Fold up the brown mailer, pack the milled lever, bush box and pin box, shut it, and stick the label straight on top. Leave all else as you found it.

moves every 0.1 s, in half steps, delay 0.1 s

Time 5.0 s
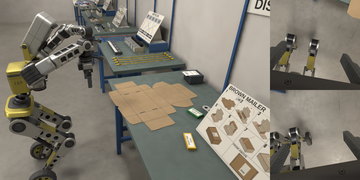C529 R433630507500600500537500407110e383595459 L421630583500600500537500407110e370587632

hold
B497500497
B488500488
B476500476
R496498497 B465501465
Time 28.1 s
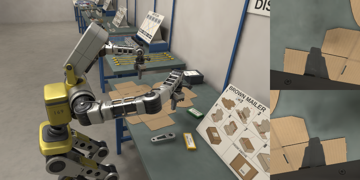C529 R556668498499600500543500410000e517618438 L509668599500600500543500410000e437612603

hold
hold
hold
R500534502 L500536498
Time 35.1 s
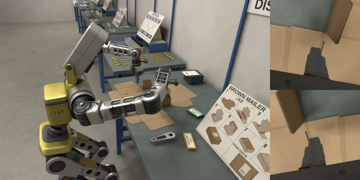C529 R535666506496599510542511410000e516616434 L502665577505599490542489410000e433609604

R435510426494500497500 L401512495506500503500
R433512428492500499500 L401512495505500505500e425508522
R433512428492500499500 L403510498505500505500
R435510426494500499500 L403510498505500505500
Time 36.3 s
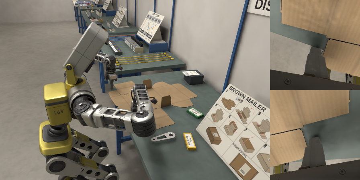C529 R505678473500600500542500409000e507618401 L457678575500600500542500409000e397620614

R498506502 L502506498
R494506511 L506502491e512490498
R491506519 L509502481e521482497
R491506519 L507502485
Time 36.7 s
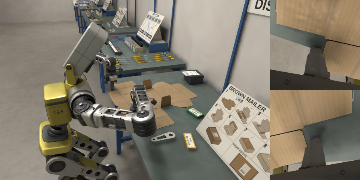C529 R504679474500600499542499409000e508619402 L458679573500600501542501409000e398620614

R494504511
R497496508 L500492498
R497484508 L502482498
R497472508 L503470494
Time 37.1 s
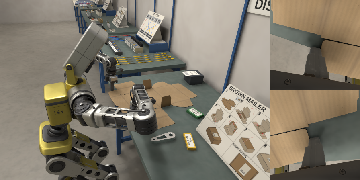C529 R504678476500600499542499409000e509618404 L458678572500600501542501409000e400618614

R496464510 L506464491
R494462513 L506462487
R493464517 L509464483
R491468519 L509468481
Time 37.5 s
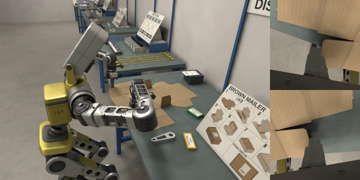C529 R503671477500600499542499409000e508615405 L459671571500600501542501409000e401615613

R493476515 L506476487
R506496491 L496498511
R516518468e484512463 L484520536
R513548472 L485548530
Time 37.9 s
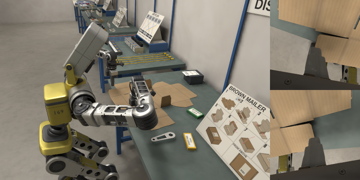C529 R503668477500600500542500409000e508614406 L459668571500600500542500409000e402614613

R506564489 L494566509e491522505
R500546498 L500546500e500504502
R500516500 L500514500
hold
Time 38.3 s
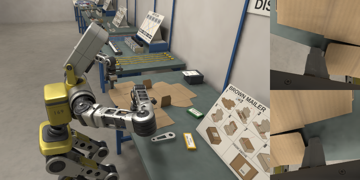C529 R504678474500600500543500409000e507618402 L458678574500600500542500409000e398619614

hold
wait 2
R500498500
R500498502
hold
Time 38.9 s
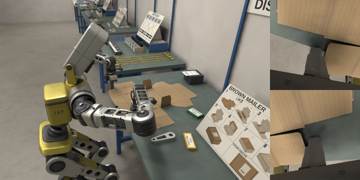C529 R504678474500600500542500409000e507618402 L458678574500600500542500409000e398619614

hold
hold
R497502508 L503502492
R493500515502500500500 L507500485498500500500
R493488517515500507500 L509488485485500493500
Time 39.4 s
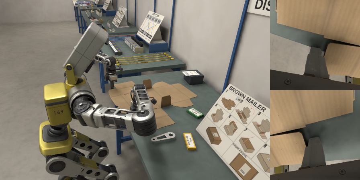C529 R504678475500600500542500409000e508618403 L458678573500600500542500409000e398618614

R493474517532500516500 L507474485468500484500
R488470522547500522500 L510470479453498478500
R485472530555500525500 L513472472445500475500
R482474535556498526500 L516474464444500472500
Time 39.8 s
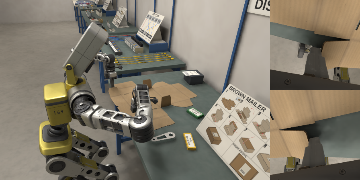C529 R503674479490597521541523412000e504622395 L460674570510597479542477412000e390624614

R479476543553498525500 L519476459447500475500
R477472551534500516500e498504500 L525472449466500484500
R474472560513502506500 L531472438487500494500
R471486564498500500500 L531486436504500501500
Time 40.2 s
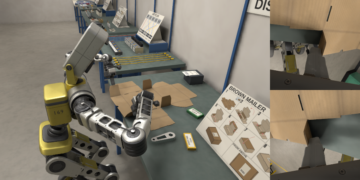C529 R498668488475581553535559427000e499627388 L464668561525581447535441427000e382630612

R472506560487500494500 L528504440513500506500e578444507
R475524555481500491500 L525524445517500509500e583438502
R478536547481500491500 L522536453519500509500e588444493
R484542536483500491500 L516542464517500507500e577460489
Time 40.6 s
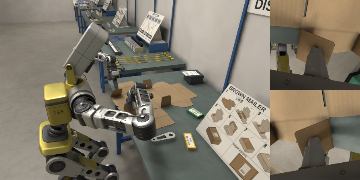C529 R492668501478586546537551422000e509621404 L470668547522586453537449422000e399619614

R488540522485500491500 L512540476515500507500
R494524511 L504526489510500504500
R497508504498500500500
R500502500
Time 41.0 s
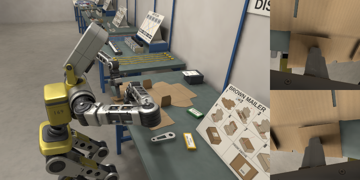C529 R489676507483591537539541418000e513619416 L473676542517591463539459417000e413612611

hold
hold
hold
hold
hold
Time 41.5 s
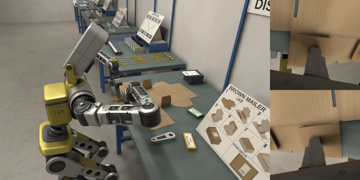C529 R489676507482591537539541418000e514619416 L473676542518591463539459417000e412612611

hold
R509472485487500494500 L495472515513500506500
R515444470474500487500 L488444533524500512500
R522440453470500485500 L478440549530500513500
R533456439470500485500e483456491 L473454566530500515500e482470489
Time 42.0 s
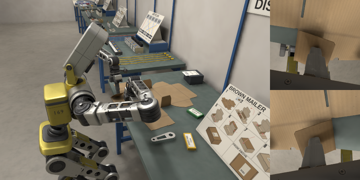C529 R492668502488596526541528413000e513614417 L471668547512596474541472413000e412608610

R557480437477500490500e485480471 L488478583522500512500
R577502440487500494500 L504502598513500506500
R589512442490500496500 L513514606510500504500
R589512442490500496500 L513514606510500504500
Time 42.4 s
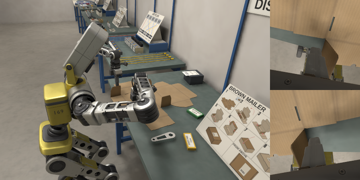C529 R505665489495599512542513410000e509610411 L469665566505599488542487410000e406607611

R589512444490500496500 L513514606509500506500
R587514444493500495500 L513514606510500504500
R587514444493500495500e492512478 L513514606510500504500
R587514444490500496500e494506487 L511514603510500504500
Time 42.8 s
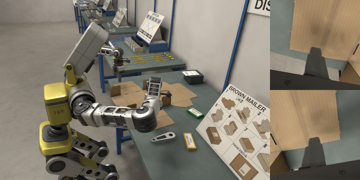C529 R525668476497600506542507410000e508615404 L472668589502600494542494410000e402614613

R579514451492500497500e497504493 L511518593508500503500
R564518460495500495500e500506498 L509520579506500503500
R541526476e502512498 L508526550506500501500
R518534491498500498500 L505534521
